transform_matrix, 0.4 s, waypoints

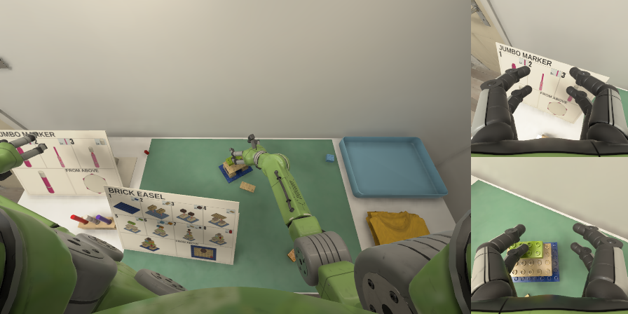R 583 -27 94, 65 41 -63, 51 -86 -4, 75, tips 19 -45 147, 18 45 146, -18 45 147, -18 -45 145. L 433 621 357, 77 28 -57, 34 -94 0, 62, tips 18 39 147, 18 -39 147, -18 -39 147, -18 39 147. Base. Head 0 60. Camera 93 1 873, 50 0 -86, 0 -100 0
right matrix: 0.564 0.505 0.653 0.583 0.293 -0.862 0.414 -0.027 0.772 -0.042 -0.634 0.094; gripper: 0.075; thumb: 0.019 -0.045 0.147; index: 0.018 0.045 0.146; middle: -0.018 0.045 0.147; ring: -0.018 -0.045 0.145
left matrix: 0.537 0.340 0.772 0.433 0.193 -0.941 0.280 0.621 0.821 -0.001 -0.571 0.357; gripper: 0.062; thumb: 0.018 0.039 0.147; index: 0.018 -0.039 0.147; middle: -0.018 -0.039 0.147; ring: -0.018 0.039 0.147
base: 0.000 0.000 0.000
head: 0.001 1.047

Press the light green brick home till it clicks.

right matrix: 0.566 0.515 0.643 0.576 0.343 -0.857 0.384 -0.025 0.749 0.003 -0.662 0.107; gripper: 0.074; thumb: 0.019 -0.046 0.146; index: 0.018 0.046 0.146; middle: -0.018 0.046 0.147; ring: -0.018 -0.046 0.148
left matrix: 0.539 0.340 0.771 0.437 0.193 -0.940 0.280 0.621 0.820 -0.002 -0.573 0.356; thumb: 0.018 0.040 0.147
